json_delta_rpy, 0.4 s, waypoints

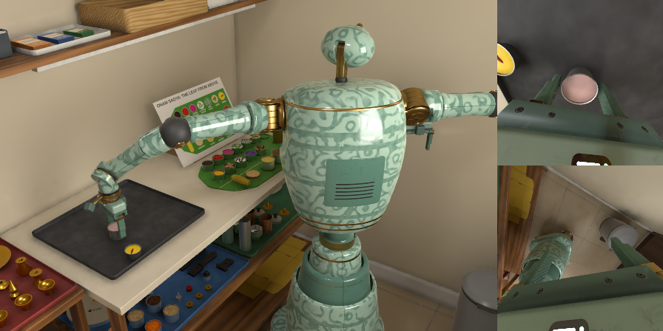R 339 -389 92, 0 0 -100, 0 -100 0, 110. L -7 762 35, -1 -1 -100, 80 60 -1, 69. Base. Camera -1391 404 994, 88 -6 -47, -8 -100 -3

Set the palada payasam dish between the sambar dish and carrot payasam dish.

{"right": {"position": {"x": 0.2, "y": -0.1, "z": -0.2}}, "left": {"position": {"x": -0.5, "y": -0.5, "z": 0.0}, "grip": 0.45}}
